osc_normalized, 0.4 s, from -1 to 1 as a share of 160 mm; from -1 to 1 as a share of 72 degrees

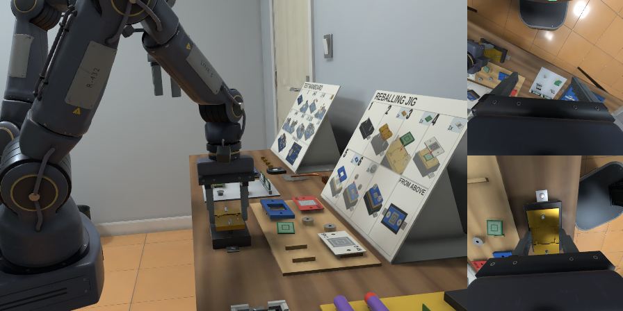R 407 -216 47, 0 0 -100, -92 39 0, 55. L 396 47 294, 0 0 -100, 0 100 0, 110. Camera -1 -1025 349, 46 87 -19, 88 -48 -6

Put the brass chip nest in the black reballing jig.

[0.000, 0.000, -0.072, 0.000, 0.000, 0.000, -0.28, 0.000, 0.000, 0.000, 0.000, 0.000, 0.000, -1.00]
